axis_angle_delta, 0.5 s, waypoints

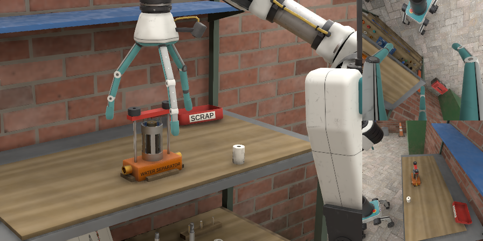R 331 242 309, 0 0 -100, 0 100 0, 175, tips 0 -96 200, 83 48 200, -83 48 200. Base. Camera -420 1092 637, 60 -74 -29, -78 -63 -1

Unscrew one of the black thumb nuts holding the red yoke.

position: -0.1 0.0 0.0; rotation: 0.66 -0.75 -0.01 0.1
base: 5.6 2.0 -0.6
